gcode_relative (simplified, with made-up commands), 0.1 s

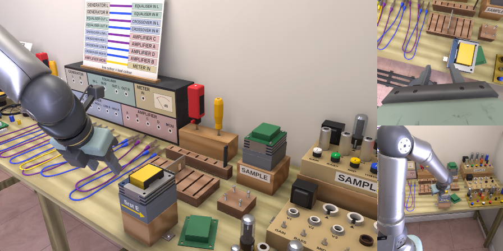R 376 -219 181, 49 15 -86, 31 -95 0, 47. Camera 22 -727 539, 72 56 -41, 61 -79 -3

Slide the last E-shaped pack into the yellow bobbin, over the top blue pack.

G91 G1 X8.4 Y3.7 Z3.3 A-0.1 B0.0 C4.0 S82.0
